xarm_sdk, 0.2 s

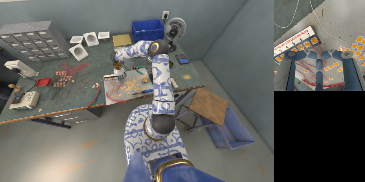R 542 170 790, 0 0 -100, -87 -49 0, 14, tips 0 -15 132, 13 7 133, -13 7 132. Base. Camera 4 137 1481, 48 -11 -87, -22 -98 0
arm.set_servo_cartesian([542.0, 169.8, 790.0, -180.0, 0.2, -60.7])
arm.set_gripper_position(82)
arm.move_thumb(0.0, -14.9, 132.4)
arm.move_index(12.9, 7.5, 132.9)
arm.move_middle(-12.8, 7.2, 132.4)
base.move(0.0, 0.0, 0.0)

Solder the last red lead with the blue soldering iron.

arm.set_servo_cartesian([535.1, 168.9, 792.8, -180.0, 0.2, -60.7])
arm.set_gripper_position(86)
arm.move_thumb(0.0, -14.9, 132.5)
arm.move_index(13.3, 7.6, 132.1)
arm.move_middle(-13.3, 7.2, 132.5)
base.move(0.1, 0.1, 0.0)
